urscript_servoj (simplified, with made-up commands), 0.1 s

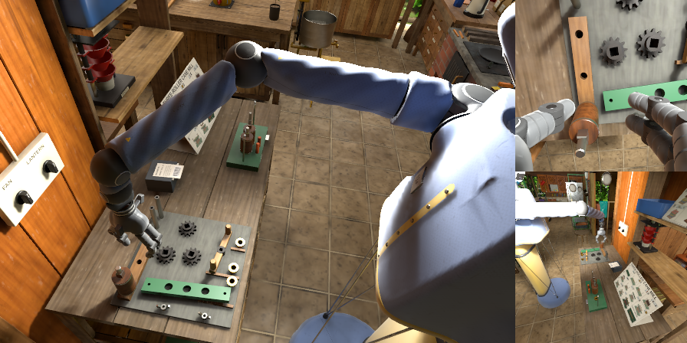R joints 94 1 -112 68 -71 13 -22, 851 142 187, -3 1 -100, -100 -2 3, 65, tips 0 -44 176, 15 43 178, -15 43 178. Torso joints 899. Base. Camera 396 560 1116, 16 -67 -73, -95 -31 7
servoj([1.6357, 0.0104, -1.9503, 1.1955, -1.2392, 0.2245, -0.3810])
rq_move(146)
set_thumb([0.000, -0.044, 0.176])
set_index([0.015, 0.043, 0.178])
set_middle([-0.015, 0.043, 0.178])
set_torso([0.899])
set_base([0.000, 0.000, 0.0000])

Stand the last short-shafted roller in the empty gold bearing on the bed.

servoj([1.6199, -0.0906, -1.9588, 1.0509, -1.2450, 0.2537, -0.4156])
set_thumb([0.000, -0.045, 0.176])
